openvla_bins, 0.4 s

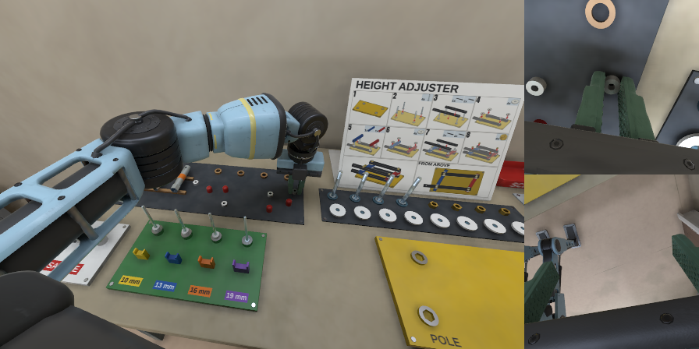R 533 150 51, 0 73 68, 95 21 -23, 110. L 94 42 579, 0 74 68, 99 9 -9, 15. Base. Head 18 43. Camera 1242, 0 -74 -68

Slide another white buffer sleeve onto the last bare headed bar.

128 128 128 128 128 128 255 101 126 81 128 128 128 0 128 128 128 128 128
